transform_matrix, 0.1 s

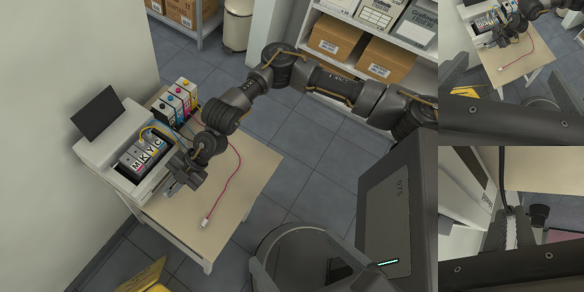R 640 -11 82, 45 53 -72, -89 32 -33, 14. L 347 149 489, 53 -59 -61, -81 -57 -14, 110. Camera 446 241 902, 10 -47 -88, -96 -27 4
right matrix: -0.051 -0.889 0.455 0.640 -0.789 0.315 0.528 -0.011 -0.612 -0.332 -0.718 0.082; gripper: 0.014
left matrix: 0.268 -0.807 0.526 0.347 -0.564 -0.574 -0.594 0.149 0.781 -0.138 -0.609 0.489; gripper: 0.110

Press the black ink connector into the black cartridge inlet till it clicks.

right matrix: 0.244 -0.792 0.560 0.646 -0.911 0.010 0.411 -0.018 -0.331 -0.611 -0.719 0.124; gripper: 0.001
left matrix: 0.268 -0.807 0.526 0.347 -0.564 -0.574 -0.593 0.149 0.781 -0.138 -0.609 0.489
